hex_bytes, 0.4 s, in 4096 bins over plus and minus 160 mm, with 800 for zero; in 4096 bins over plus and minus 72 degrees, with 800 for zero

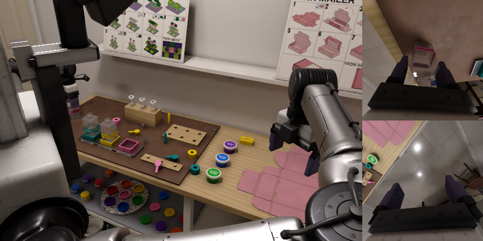R 261 401 528, 0 100 0, 50 0 -87, 94. L -524 636 1252, 0 100 1, 65 1 -76, 62. Base. Camera 728, 0 51 86, 100 -1 0

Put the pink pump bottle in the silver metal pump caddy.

8008008008008008000007FF7FF8037FB801800676800800800
